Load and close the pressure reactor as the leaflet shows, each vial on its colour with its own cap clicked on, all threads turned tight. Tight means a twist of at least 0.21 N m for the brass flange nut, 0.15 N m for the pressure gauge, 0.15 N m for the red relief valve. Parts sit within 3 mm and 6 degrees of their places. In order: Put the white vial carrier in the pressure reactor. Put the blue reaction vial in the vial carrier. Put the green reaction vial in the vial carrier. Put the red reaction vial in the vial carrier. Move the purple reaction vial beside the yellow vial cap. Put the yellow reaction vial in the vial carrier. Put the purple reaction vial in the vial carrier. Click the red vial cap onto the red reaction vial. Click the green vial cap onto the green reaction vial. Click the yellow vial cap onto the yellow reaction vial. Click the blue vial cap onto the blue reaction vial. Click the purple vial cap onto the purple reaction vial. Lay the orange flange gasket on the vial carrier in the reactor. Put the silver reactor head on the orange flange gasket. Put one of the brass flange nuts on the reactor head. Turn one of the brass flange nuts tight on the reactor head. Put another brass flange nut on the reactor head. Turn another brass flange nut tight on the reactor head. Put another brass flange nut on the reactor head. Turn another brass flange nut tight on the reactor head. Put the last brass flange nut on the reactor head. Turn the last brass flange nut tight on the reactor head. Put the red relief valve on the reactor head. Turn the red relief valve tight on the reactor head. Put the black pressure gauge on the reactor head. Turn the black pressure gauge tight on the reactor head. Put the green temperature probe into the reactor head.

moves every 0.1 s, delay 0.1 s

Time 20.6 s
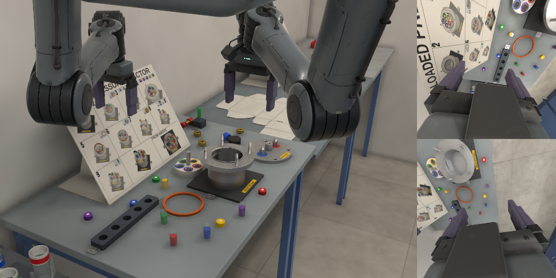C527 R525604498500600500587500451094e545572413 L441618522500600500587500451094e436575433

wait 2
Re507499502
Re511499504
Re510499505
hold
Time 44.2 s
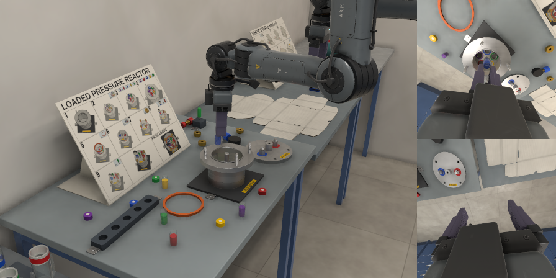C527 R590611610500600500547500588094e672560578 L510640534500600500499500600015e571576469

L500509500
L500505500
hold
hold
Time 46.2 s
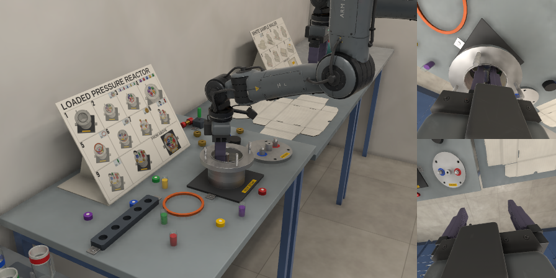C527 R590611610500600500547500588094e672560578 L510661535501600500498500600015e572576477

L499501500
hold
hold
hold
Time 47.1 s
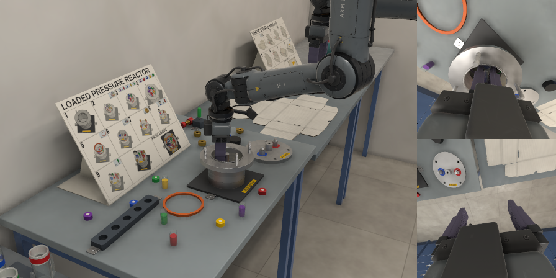C527 R590611610500600500547500588094e672560578 L510661535500600500498500600016e572576477

L500470499
L494466491500506500500
L484466477500517500500
L474476462500526500500
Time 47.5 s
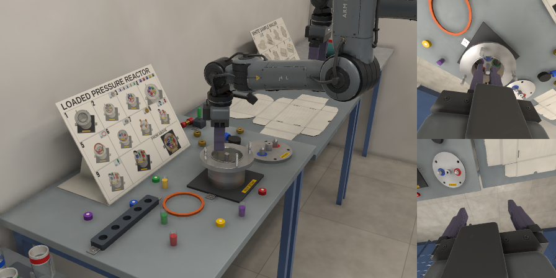C527 R590611610500600500547500588094e672560577 L509649533500600501502499600018e573576472

L470492455499532500500
L469506453499534500500
L468516453500533500500
L469521453500532500500
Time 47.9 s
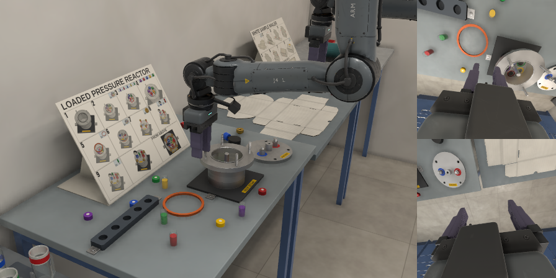C527 R590611610500600500547500588094e672560577 L495645512500600500552500586034e575576471

L469523454500533500500
L470522454500532500500
L471520456500530501500
L476518464500526501500
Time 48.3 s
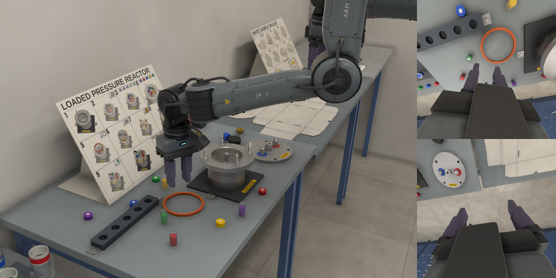C527 R590611610500600500547500588094e672560577 L481655491501600500586499551034e566576471

L483516474500518500500
L490513485500510500500
L496510494500505500500
L499508498
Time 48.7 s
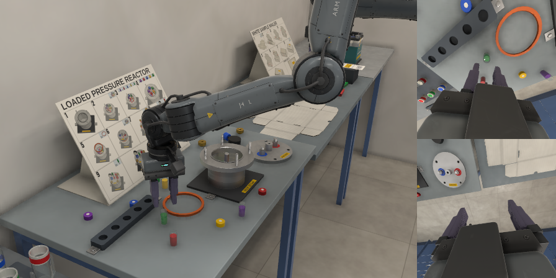C527 R590611610500600500547500588094e672560577 L475662481501600501596499528034e555575464

L500505500
L500502500
hold
hold
hold
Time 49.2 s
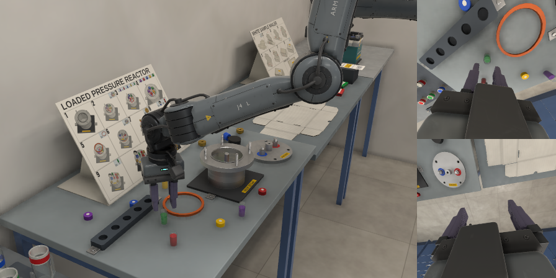C527 R590611610500600500547500588094e672560578 L475664481501600500596499527034e553575463

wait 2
L500506502499500501500
L500512503
L500513501
L499510501
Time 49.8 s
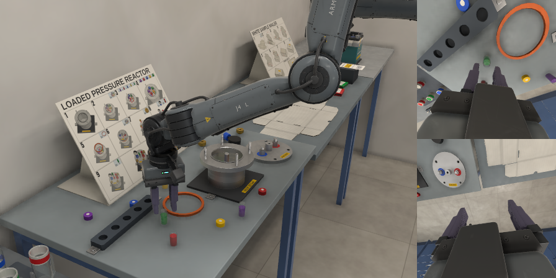C527 R590611610500600500547500588094e672560578 L475667482500600500596500527034e553574463

L500507501
L500504500
hold
hold
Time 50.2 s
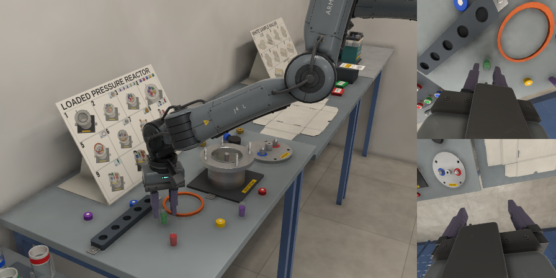C527 R590611610500600500547500588094e672560578 L474670482500600500596500527034e551574463

L500500500500500500476
hold
hold
hold
hold
